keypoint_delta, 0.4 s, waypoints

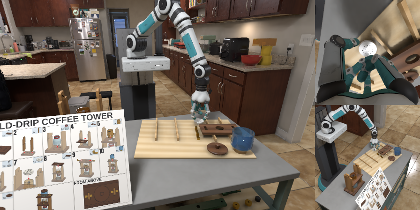R 232 442 944, -1 100 0, -16 0 -99, 74, tips 0 -45 146, -20 7 93, 26 36 146, -26 37 146, 10 3 128. Base. Camera 502, -1 37 93, 100 2 0

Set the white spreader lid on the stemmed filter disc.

R500535498500500496499500505t500500500i500500500m500500500r500500500l500500500 B500500500
